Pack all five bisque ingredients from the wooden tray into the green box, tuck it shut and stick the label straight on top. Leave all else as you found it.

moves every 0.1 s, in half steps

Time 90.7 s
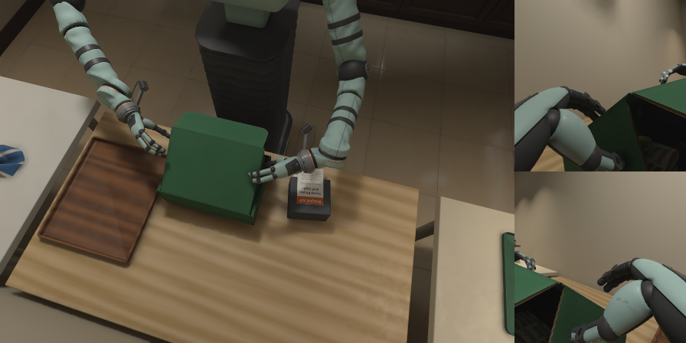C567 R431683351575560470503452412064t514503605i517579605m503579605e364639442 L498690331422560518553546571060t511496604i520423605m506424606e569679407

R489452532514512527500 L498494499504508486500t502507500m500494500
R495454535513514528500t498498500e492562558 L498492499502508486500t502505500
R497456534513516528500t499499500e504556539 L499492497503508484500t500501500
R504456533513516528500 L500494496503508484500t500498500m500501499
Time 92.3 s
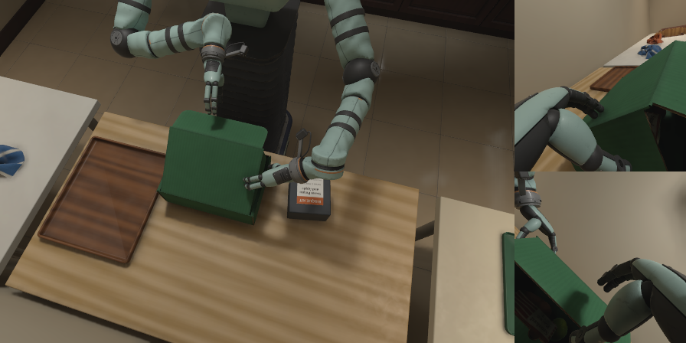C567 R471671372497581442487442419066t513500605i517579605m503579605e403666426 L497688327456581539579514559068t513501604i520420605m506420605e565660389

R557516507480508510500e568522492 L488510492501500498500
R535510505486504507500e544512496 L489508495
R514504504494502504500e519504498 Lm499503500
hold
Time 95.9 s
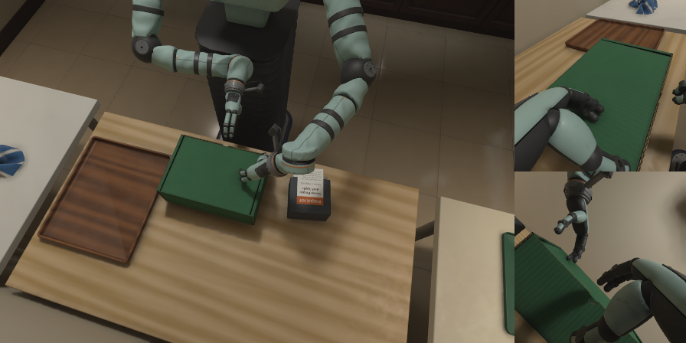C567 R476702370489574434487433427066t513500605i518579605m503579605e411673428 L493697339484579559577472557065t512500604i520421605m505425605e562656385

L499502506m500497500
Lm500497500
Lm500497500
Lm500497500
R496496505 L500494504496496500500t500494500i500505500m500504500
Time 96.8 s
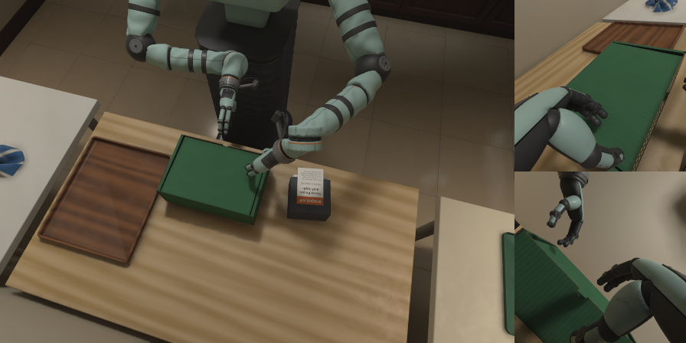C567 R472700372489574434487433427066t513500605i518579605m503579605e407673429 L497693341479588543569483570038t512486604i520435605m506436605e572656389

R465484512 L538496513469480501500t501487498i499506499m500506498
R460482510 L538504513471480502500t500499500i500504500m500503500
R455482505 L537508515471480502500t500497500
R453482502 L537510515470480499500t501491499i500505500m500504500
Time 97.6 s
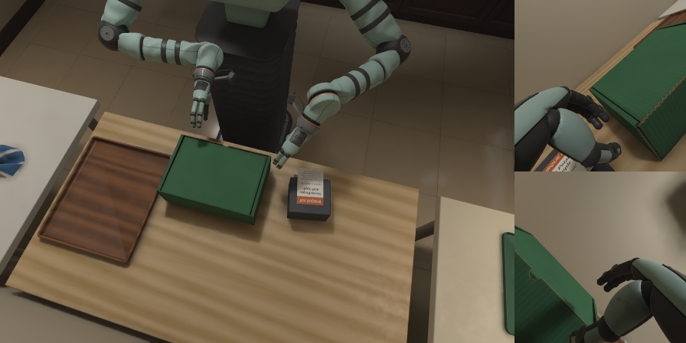C567 R453692374489574434487433427066t513500605i518579605m503579605e389665433 L514697344472596490543521588029t513482604i520439605m506440605e593665414

R455482507 L538506513470480499500
R454480509e459470512 L538506513469480501500
R455480507e459466512 L537506515468478498500
R455482507e462468515 L537504515470478499500m500499500
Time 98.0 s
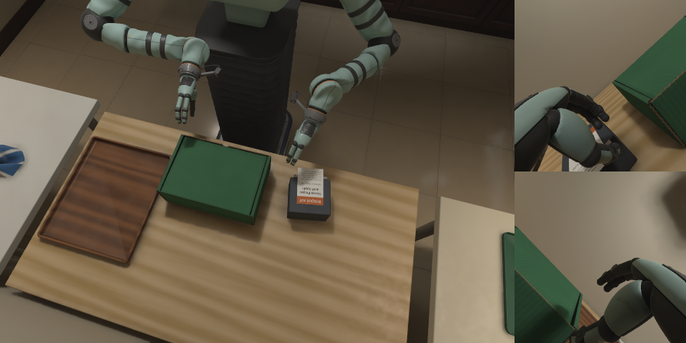C567 R444689375489574434487433427066t513500605i518579605m503579605e379658436 L522699346476591467531539587030t513482604i520439605m506440605e593676432

R455482507 L538504513469478501500
R460482505 L538508513469478501500
R464484505 L536510513468478498500
R467486504 L535512510468478498500
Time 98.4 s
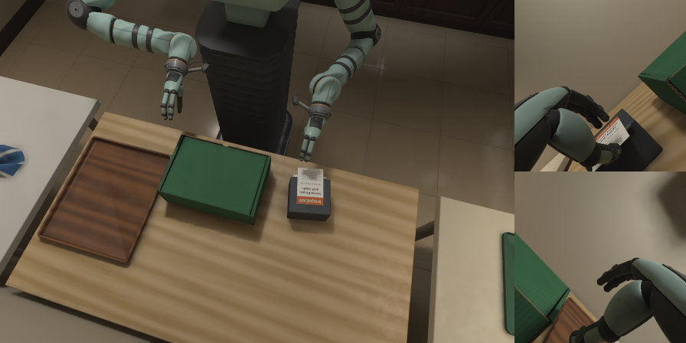C567 R434685376489574434487433427066t513500605i518579605m503579605e372652440 L532700348484579440515562577030t513482604i520439605m506439605e585686451

R472488502 L531518508470478499500
R477490502e484476506 L524522505471480500500
R481490502 L515522501476484500500
R488492501 L507520499483488499500
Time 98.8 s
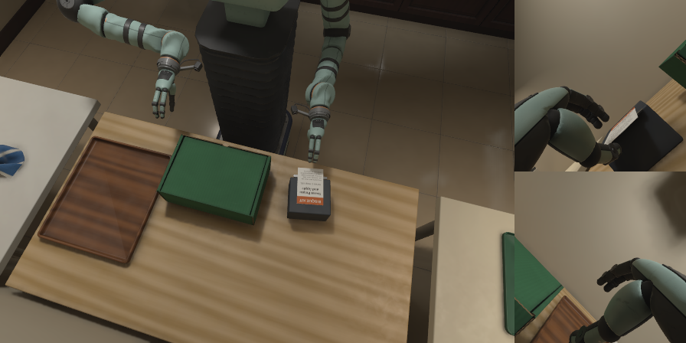C567 R429684376489574434487433427066t513500605i518579605m503579605e368647442 L537705348493566425505576565030t513482604i520439605m506439605e565694466

R495496502 L502510501
hold
hold
L502496501
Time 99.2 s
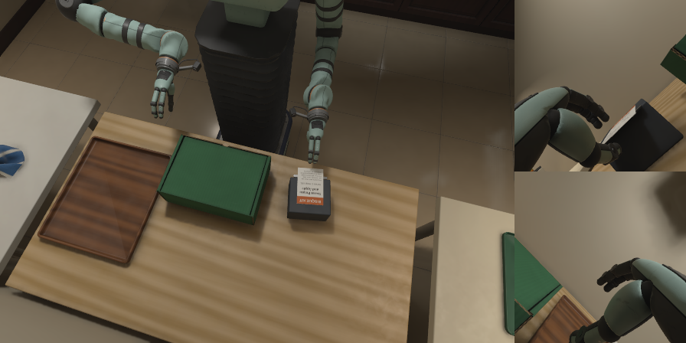C567 R429684376489574434487433427066t513500605i518579605m503579605e367647442 L537706348494564423505577564030t513482604i520439605m506439605e559695468

hold
L499498497
L497502483
L497506474
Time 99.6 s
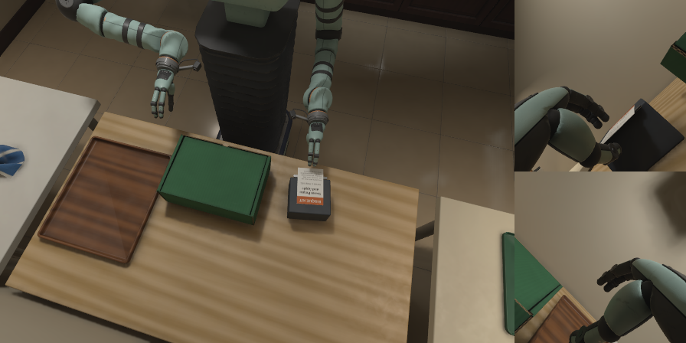C567 R429684376489574434487433427066t513500605i518579605m503579605e367647442 L537707345494564423505577564030t513482604i520439605m506439605e559696466

L498506472
R502496501 L499502473
L499498475
L500496482
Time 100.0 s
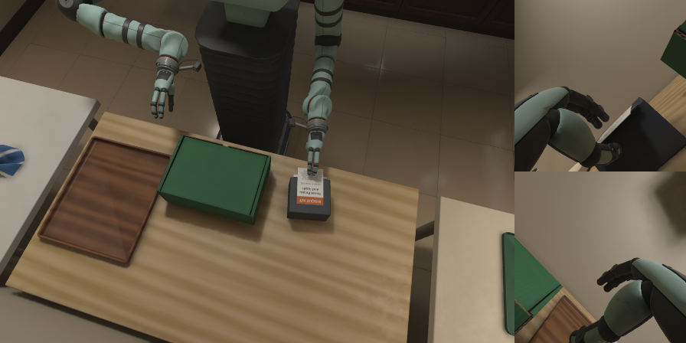C567 R429684376489574434487433427066t513500605i518579605m503579605e367647442 L536708339494564423505577564030t513482604i520439605m506439605e558697459

L500496491
hold
hold
Lt500497500i500504500m500504500
Lt500496500
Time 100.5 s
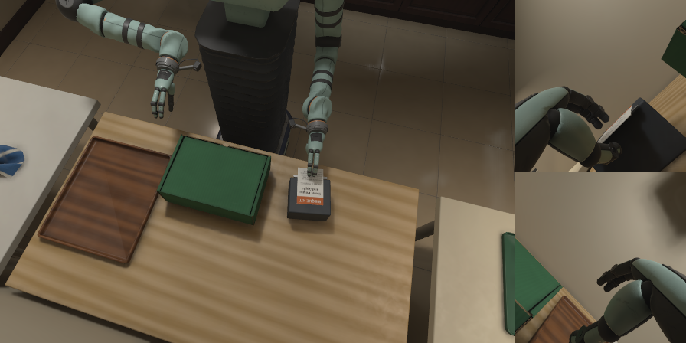C567 R429684376489574434487433427066t513500605i518579605m503579605e367647442 L536708338494564423505577564027t513481604i520441605m506441605e558697458

Li500505500m500504500
Lt500497500i500505500m500504500
Lt500497500i500505500m500504500
Li500505500m500504500
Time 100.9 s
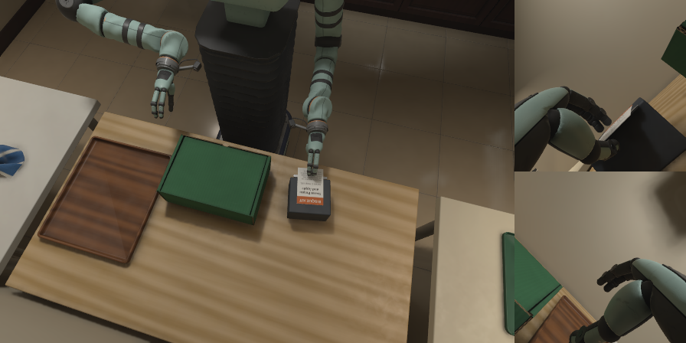C567 R429684376489574434487433427066t513500605i518579605m503579605e367647442 L536708338494564423505577564018t513477604i520447605m506446605e558697458

Lt500497500i500505500m500504500
Li500505500m500504500
Lt500497500i500505500m500504500
Lt500497500i500505500m500505500
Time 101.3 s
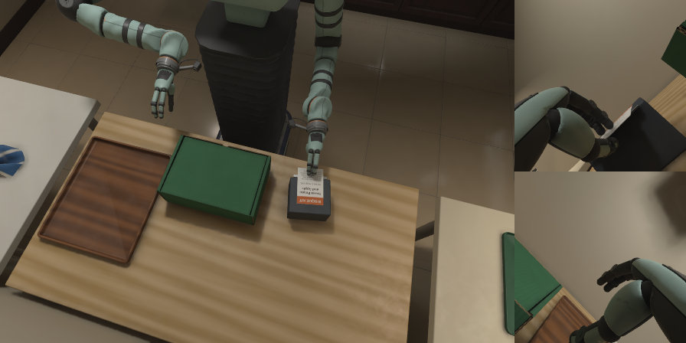C567 R429684376489574434487433427066t513500605i518579605m503579605e367647442 L536708338494564423505577564010t513474604i520453606m506451605e558697458

Lt500497500i500505500m500505500
Lt500497500i500505499m500505500
Lt500498500i500501499m500505500
Li499503499m500500499
Lt500493498i499504499m499502498
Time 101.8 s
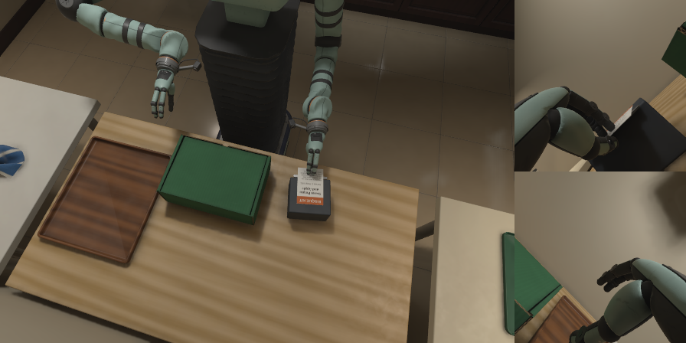C567 R429684376489574434487433427066t513500605i518579605m503579605e367647442 L536708338494564423505577564005t513473605i520456605m506455606e558697458

Lt500492498i499505499m499503498
L502492501t500492498
L503482499i498505498
L501472498i498506498m500503499
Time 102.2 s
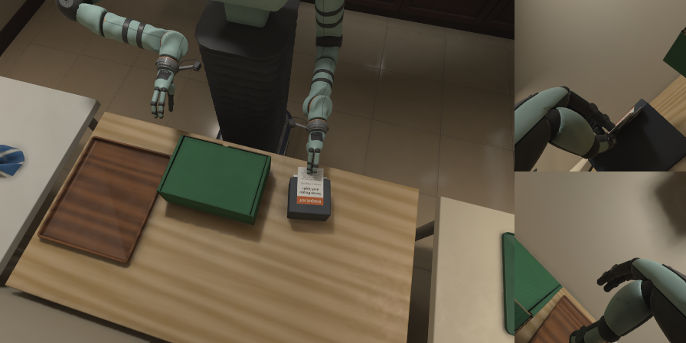C567 R429684376489574434487433427066t513500605i518579605m503579605e367647442 L536706338494564423505577564000t513469604i520457605m505457604e559697457

L500466496i498506498
L501460494m500502499
L501454494t500496499i499505498
L496446494
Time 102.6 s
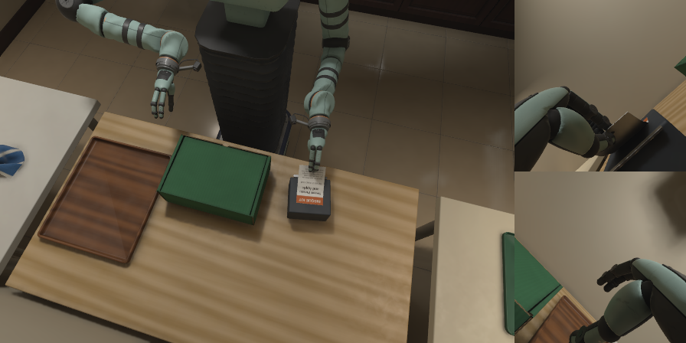C567 R429684376489574434487433427066t513500605i518579605m503579605e367647442 L536699337494564424505577564000t513468604i519459605m505458604e564696454

L484440497500502500500m500502500e530490470
L467438500500504500500
L447442499500506500500t501495499i499503499m500503499
L434450500498508499500
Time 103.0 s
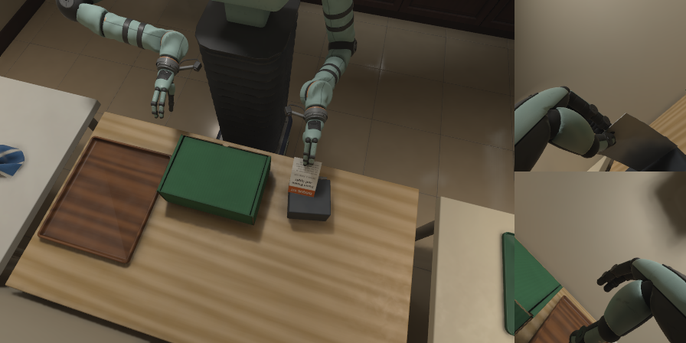C567 R429684376489574434487433427066t513500605i518579605m503579605e367647442 L529685336493565424507576564000t513469604i520460605m505458605e568694447

L427458501497508501500
L424464502499506502500
L421468503500506500500e454506465
L420474502500506500500e454504465
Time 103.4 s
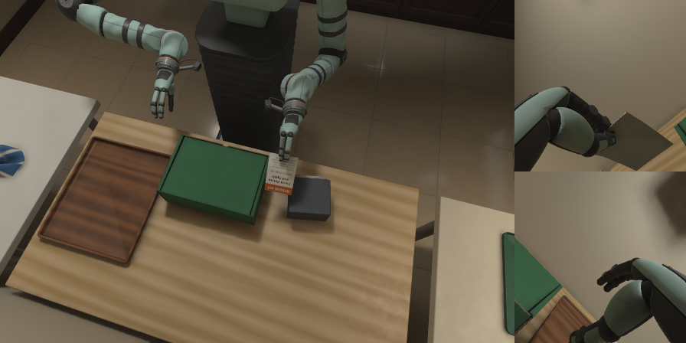C567 R429684376489574434487433427066t513500605i518579605m503579605e367647442 L512678336489564424510577563000t513469604i520460605m505458604e558696439

L419480499500508500500t500494498i499505498m500504498e456502466
L418486501500508500500e465496461
L417492503500506500500e477492456
L420496502500506500500e478488454
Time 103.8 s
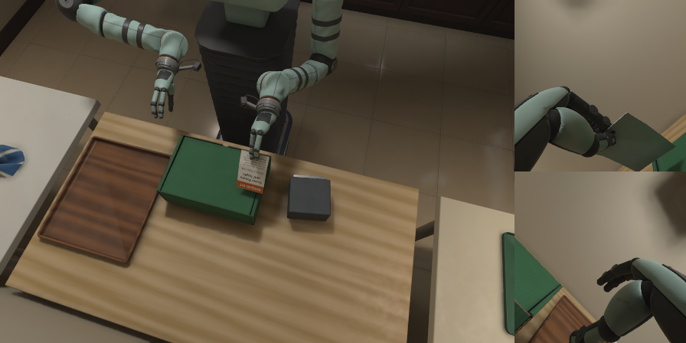C567 R429684376489574434487433427066t513500605i518579605m503579605e367647442 L493675335486564425513577563000t513469604i520460605m506458604e550695431

L420500502499508502500e481486451
L419502504499508502500e479484450
L421504503502506501500e473482454
L428504502502506501500e472480456
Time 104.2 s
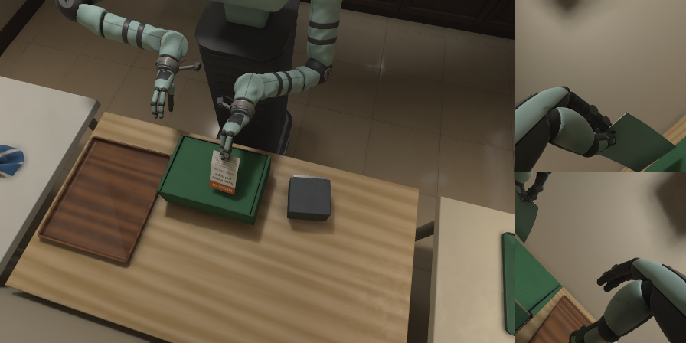C567 R429684376489574434487433427066t513500605i518579605m503579605e367647442 L474676335482564425515577562000t513469604i520460605m506458604e544692420

L442502501500506500500e480482462
L462500502t501494498i499503499m499504498e490486471
L486498502500502500500
hold
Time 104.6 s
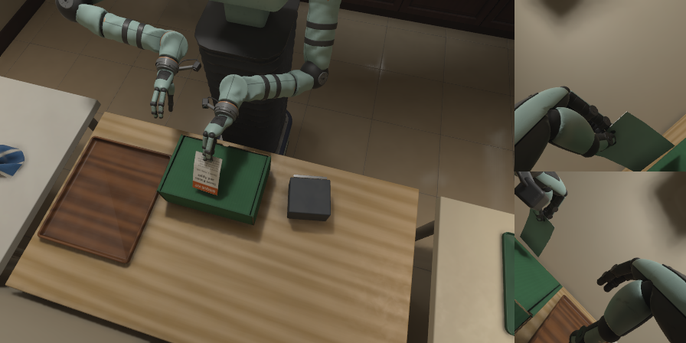C567 R429684376489574434487433427066t513500605i518579605m503579605e367647442 L465677335480564426517577562000t513469604i521460605m506459604e541689414

hold
hold
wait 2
L502498501
L504498502
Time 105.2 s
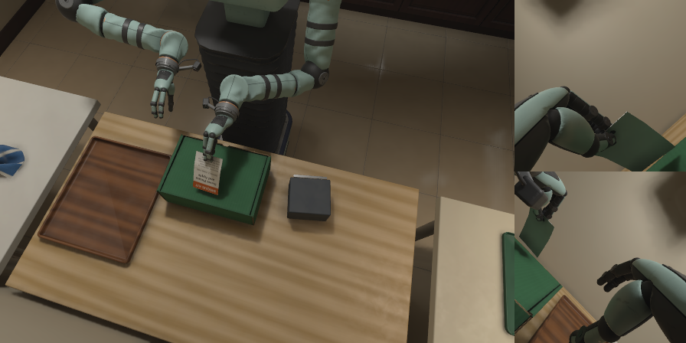C567 R429684376489574434487433427066t513500605i518579605m503579605e367647442 L465677335480564426517577562000t513469604i521460605m506459604e542689414

hold
hold
L503510508500492504500e496502505
L505522513501486507500e493504510
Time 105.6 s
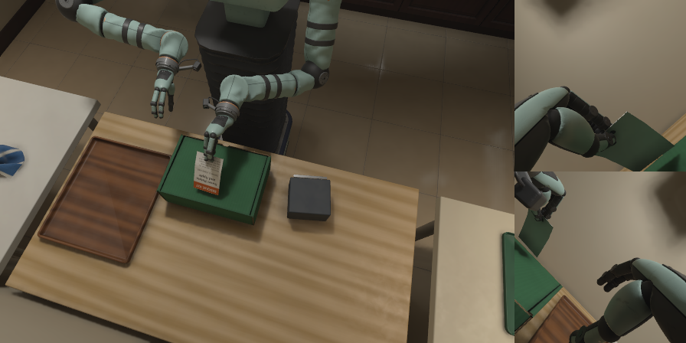C567 R429684376489574434487433427066t513500605i518579605m503579605e367647442 L465677335480564426516577562000t513469604i521460605m506459604e541689415

L505526518502490505500e504504506
L507526519e510504507
L508528519e511508514
L508528521e509508518
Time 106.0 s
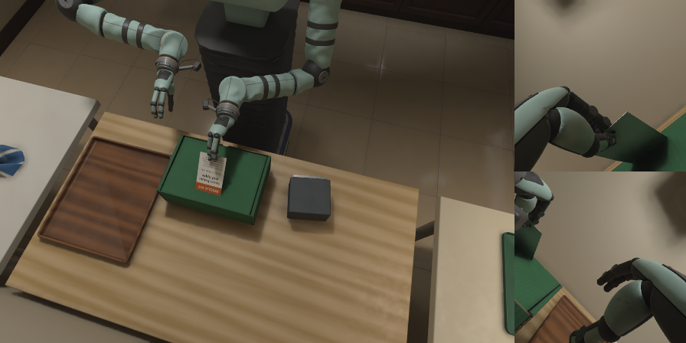C567 R429684376489574434487433427066t513500605i518579605m503579605e367647442 L466684339483564425510577563000t513469604i521460605m506459604e543691418

L506530520e509508518
L507532519e509508518
L506530516e507506514
L505526513e506504512
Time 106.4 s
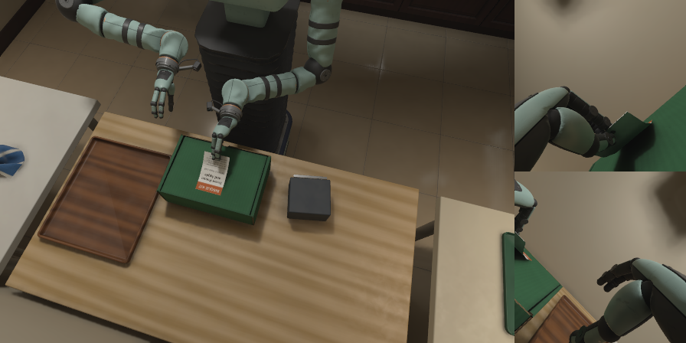C567 R429684376489574434487433427066t513500605i518579605m503579605e367647442 L467692343483564425510577563000t513469604i521460605m506459604e545692422

L504526511e504504511
L504524511t501495499i499502499m499503499e503504508
L503512508t500498500i500501500m500501500
L503502504t500501500i500499500m500499500
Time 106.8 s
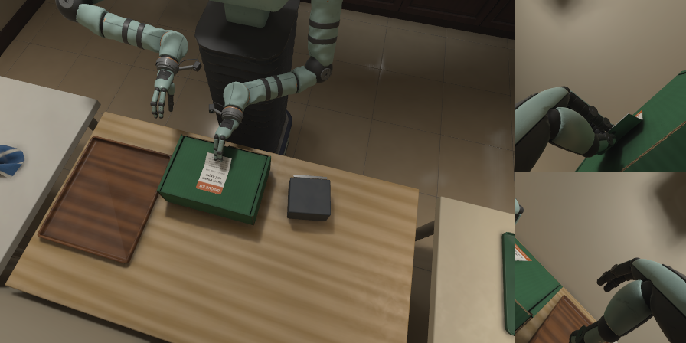C567 R429684376489574434487433427066t513500605i518579605m503579605e367647442 L468697345483564425510577563000t513470604i520461605m505459604e546693423

Li500498501m500498500
Lt500501500i500497501m500497500
Lt500502500i501496501m500497500
Lt500506500i500492501m501492500
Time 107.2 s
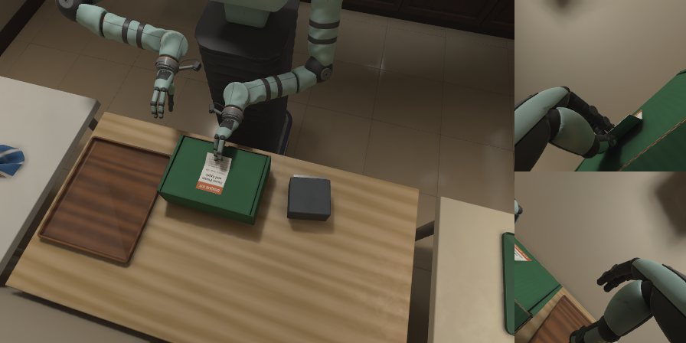C567 R429684376489574434487433427066t513500605i518579605m503579605e367647442 L468698345483564425510577563001t513471604i520459605m505456604e546693424

Lt500513500i500485501m500488501
Lt500513499i501485501m500489501
Lt500512499i500488500
Li500495499
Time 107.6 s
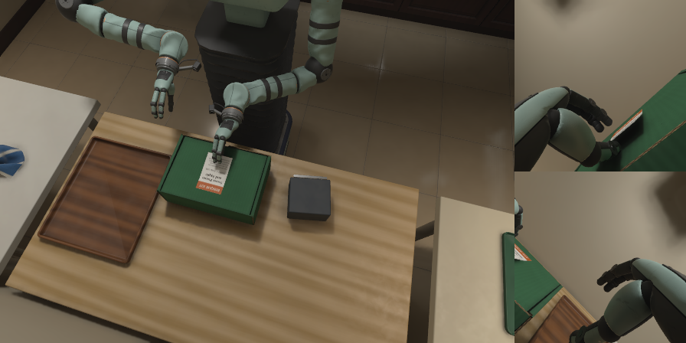C567 R429684376489574434487433427066t513500605i518579605m503579605e367647442 L468698344483564425510577563023t513481604i520445606m506445605e546693423

Lt499508500
Lt499508501i500500499
hold
hold
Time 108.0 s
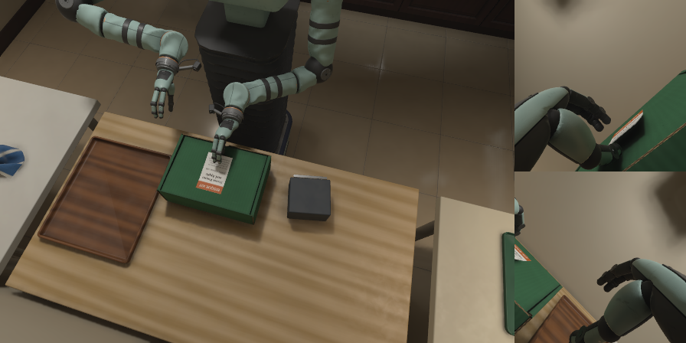C567 R429684376489574434487433427066t513500605i518579605m503579605e367647442 L468697345483564425510577563027t513483603i520444605m506444605e546693423

hold
hold
Lt499505501
hold
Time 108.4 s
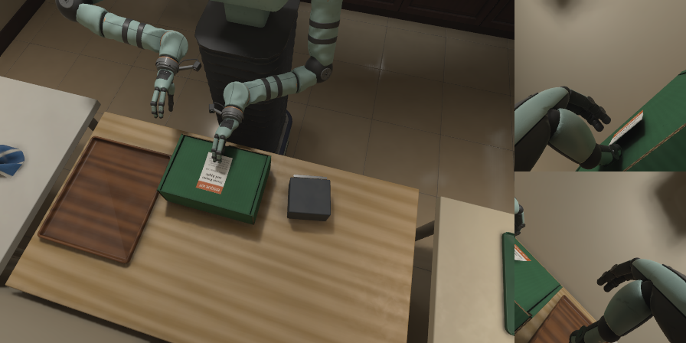C567 R429684376489574434487433427066t513500605i518579605m503579605e367647442 L468697345483564425510577563027t513483604i520444605m506444605e546693423

hold
L507498514t499504501
L509496528
L510492531t499504501
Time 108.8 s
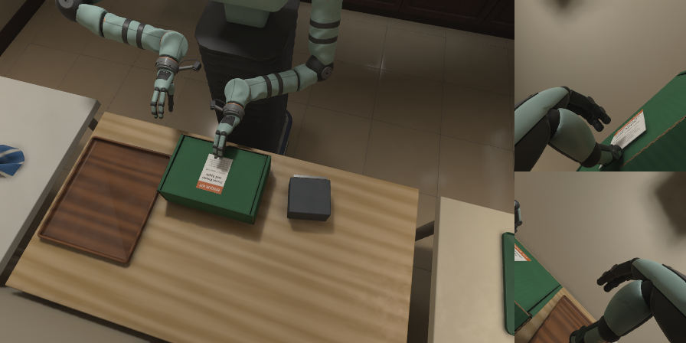C567 R429684376489574434487433427066t513500605i518579605m503579605e367647442 L469697349483564425510577564028t512485605i520444605m506444605e547694426

L509486524
L501478498504504497500t500499500
L491476467509510495500t501494500
L483484439514518493500t501492499e502470430
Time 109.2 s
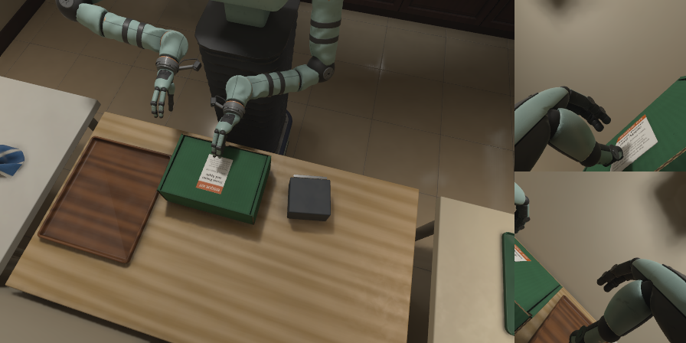C567 R429684377489574434487433427066t513500605i518579605m503579605e367647442 L468693345480568430516573566027t512484605i520444605m506444605e548693424

L479496424518522491500t500493499e503458413
L479498419519522492500e501450410
L478498421519522492500t500498500e497442412
L481498432515520492500
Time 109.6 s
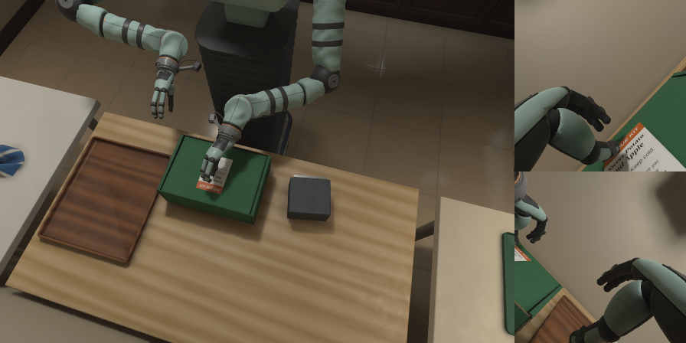C567 R429684376489574434487433427066t513500605i518579605m503579605e367647442 L462694328475579443532562572022t513478604i520444605m506444605e548683404

L486502445512516494500
L490510464508510497500
L495514482
L500514496
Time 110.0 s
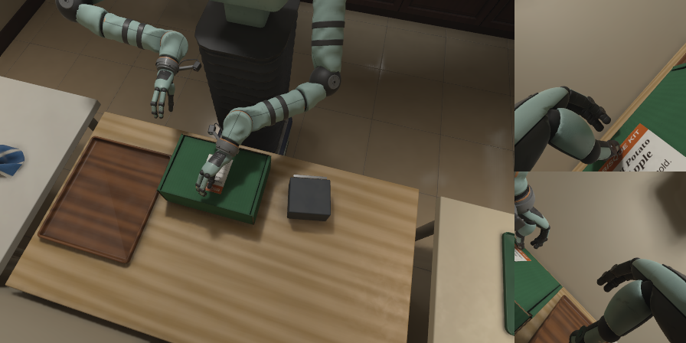C567 R429684376489574434487433427066t513500605i518579605m503579605e367647442 L460697321473582449538558573022t513478604i520444605m506444605e546676397

L504510506
L508504521
L511502534
L513502542t500504501
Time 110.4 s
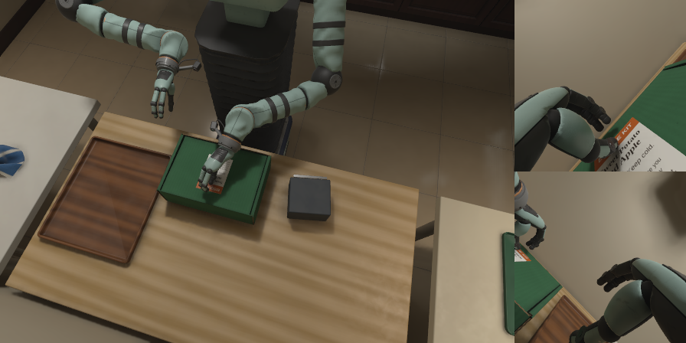C567 R429684376489574434487433427066t513500605i518579605m503579605e367647442 L462698326473582449538558572018t513474604i520444605m506444605e548678399

L515502547t500505501e524516520
L515502549t500506501e524514520
L515502549t500507501e521516525
L515502549e519518529
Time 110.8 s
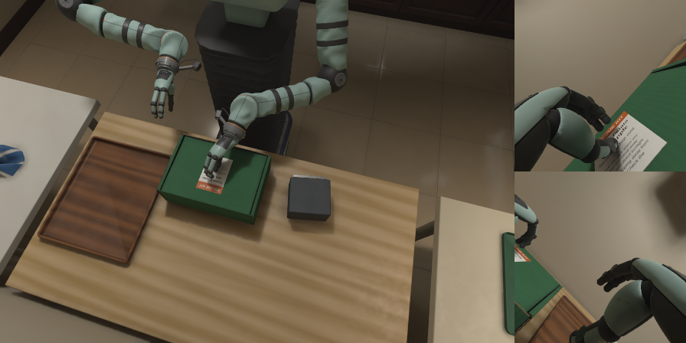C567 R429684376489574434487433427066t513500605i518579605m503579605e367647442 L465699336473582449537558572019t513475604i520444605m506444605e553682405

L515500547t500508502e518518528
L514494544
L516486541t500511501i500497500m500497500
L527476522t500516500i500491500m500491500
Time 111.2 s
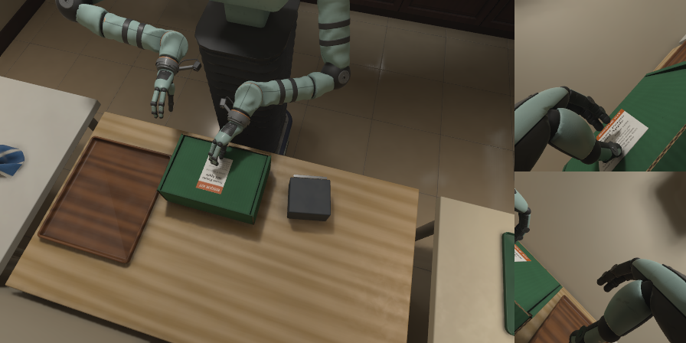C567 R429684376489574434487433427066t513500605i518579605m503579605e367647442 L468697344473582449538558572029t513484605i520442605m506442605e557685410

L544466501t500514499i500486500m500486500
L563458483t500507499
L577454472t500501500e568460481
L583450469t500499500
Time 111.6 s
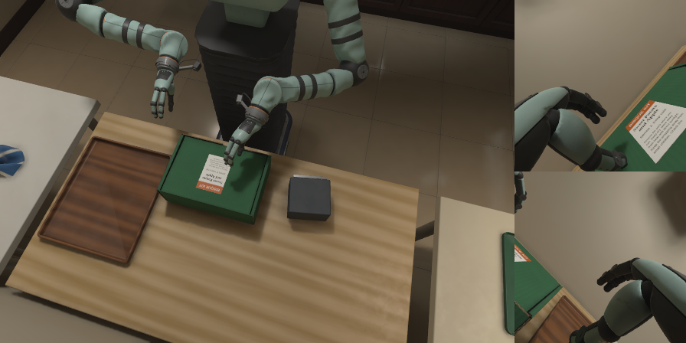C567 R429684376489574434487433427066t513500605i518579605m503579605e367647442 L483688340473582449538558572051t513493605i520430605m506430605e569680409

L583450469t500499500
L580452471
L572456474
L556466480
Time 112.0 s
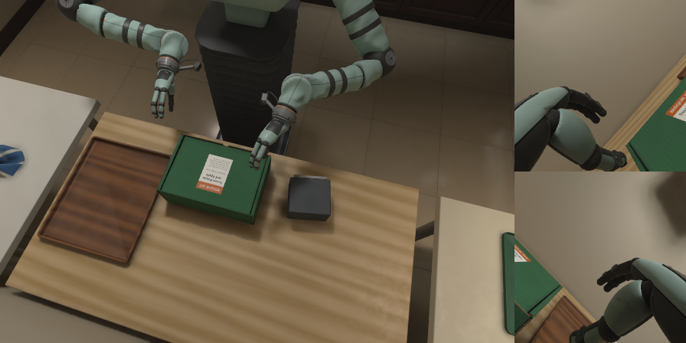C567 R429684376489574434487433427066t513500605i518579605m503579605e367647442 L498679334473582449538558573050t513492605i520429605m506429605e584669407

L540474486
L521484492
hold
hold
hold
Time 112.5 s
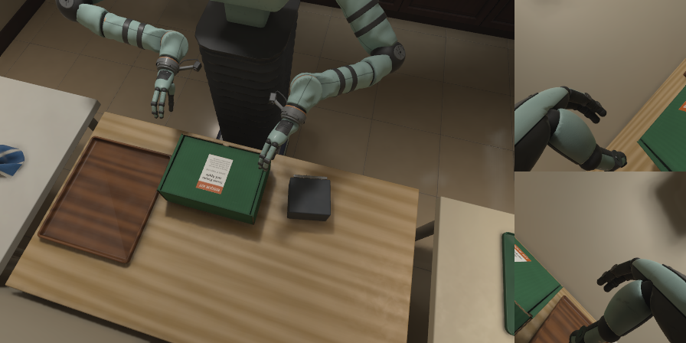C567 R429684376489574434487433427066t513500605i518579605m503579605e367647442 L503676332473582449538558573050t513492605i520429605m506429605e588665407

hold
hold
L498498504
Le501494494
hold
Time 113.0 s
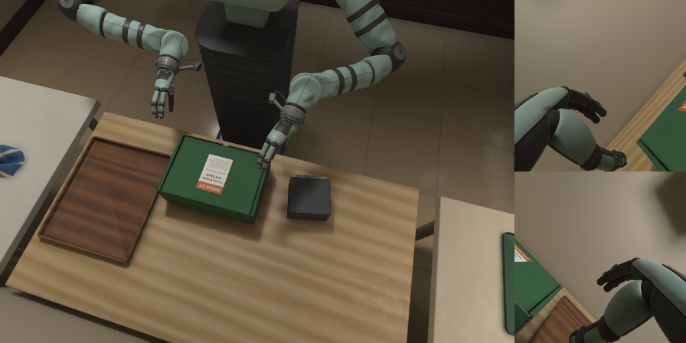C567 R429684376489574434487433427066t513500605i518579605m503579605e367647442 L503676332473582449537558572050t513492605i520429605m506429605e588664407

hold
hold
hold
hold
